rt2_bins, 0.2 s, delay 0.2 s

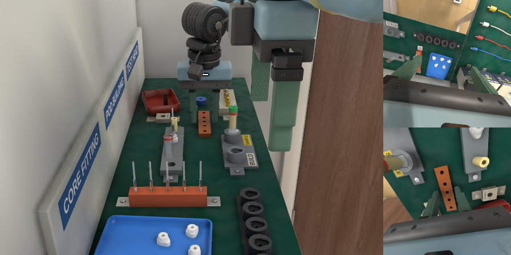R 522 -335 822, 0 0 -100, 100 -1 0, 34. L 469 71 1022, 0 0 -100, 0 100 0, 110. Base. Camera 553 461 1206, 0 -89 -46, -100 1 -1

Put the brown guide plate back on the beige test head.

0 128 128 128 128 128 128 175 128 128 128 128 128 128 0 128 128 128
